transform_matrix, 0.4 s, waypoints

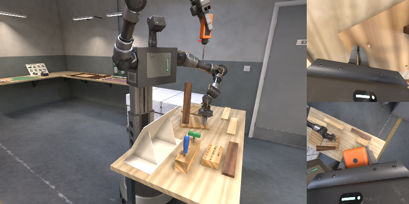R 539 -39 734, 21 38 -90, 88 -47 0, 42. L 296 370 35, 0 0 -100, -100 -9 0, 6. Base. Camera 1084 -772 636, -76 57 -30, 60 80 1
right matrix: 0.428 0.880 0.206 0.539 0.794 -0.475 0.380 -0.039 0.432 0.001 -0.902 0.734; gripper: 0.042
left matrix: 0.086 -0.996 0.004 0.296 -0.996 -0.086 0.000 0.370 0.000 -0.004 -1.000 0.035; gripper: 0.006
base: 0.000 0.000 0.000

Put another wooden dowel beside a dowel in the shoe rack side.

right matrix: 0.428 0.880 0.205 0.540 0.794 -0.475 0.379 -0.038 0.431 0.000 -0.902 0.734; gripper: 0.032
left matrix: 0.087 -0.996 0.003 0.296 -0.996 -0.087 -0.002 0.370 0.002 -0.003 -1.000 0.030; gripper: 0.000
